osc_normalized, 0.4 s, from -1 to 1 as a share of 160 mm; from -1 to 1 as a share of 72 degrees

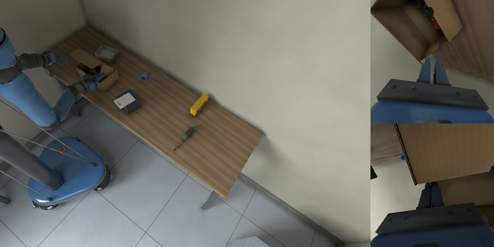R 531 -42 124, 99 -5 -12, 6 100 4, 6. L 434 149 210, 83 4 -55, -40 73 -55, 14. Base. Camera -37 -975 1251, 46 23 -86, 58 -81 10

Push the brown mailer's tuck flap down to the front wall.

[0.000, 0.000, 0.000, 0.000, 0.000, 0.000, 1.00, 0.213, -0.302, 0.290, -0.334, 0.139, 0.265, -0.11, 0.000, 0.000, 0.000]
